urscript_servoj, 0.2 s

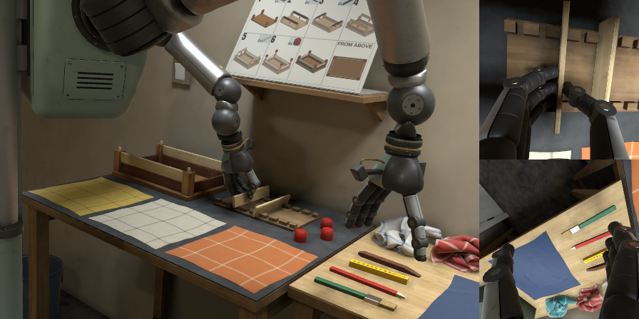R joints -52 133 27 104 -52 16 49, 508 -381 167, 0 0 -100, 0 100 0, 126, tips 0 -75 145, 23 74 147, 0 74 147, -23 74 147. L joints 89 38 -121 105 -51 -31 -93, 565 213 46, 40 5 -92, 41 -90 13, 2, tips 0 12 144, 23 -8 146, 0 -8 146, -23 -8 146. Torso joints 790. Base. Camera -138 -969 480, 48 85 -24, 88 -47 9
servoj([-0.9161, 2.3160, 0.4770, 1.8179, -0.9142, 0.2817, 0.8472]) # right
rq_move(0) # right
set_thumb([0.000, -0.075, 0.145]) # right
set_index([0.023, 0.074, 0.147]) # right
set_middle([0.000, 0.074, 0.147]) # right
set_ring([-0.023, 0.074, 0.147]) # right
servoj([1.5546, 0.6694, -2.1141, 1.8251, -0.8827, -0.5336, -1.6165]) # left
rq_move(250) # left
set_thumb([0.000, 0.012, 0.144]) # left
set_index([0.023, -0.008, 0.146]) # left
set_middle([0.000, -0.008, 0.146]) # left
set_ring([-0.023, -0.008, 0.146]) # left
set_torso([0.790])
set_base([0.000, 0.000, 0.0000])

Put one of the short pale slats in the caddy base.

servoj([-0.9161, 2.3152, 0.4765, 1.8175, -0.9139, 0.2817, 0.8461]) # right
servoj([1.6123, 0.6387, -2.0906, 1.8762, -1.0435, -0.5035, -1.5096]) # left
rq_move(255) # left
set_thumb([0.000, -0.010, 0.133]) # left
set_index([0.023, 0.003, 0.141]) # left
set_middle([0.000, 0.002, 0.141]) # left
set_ring([-0.023, 0.005, 0.141]) # left
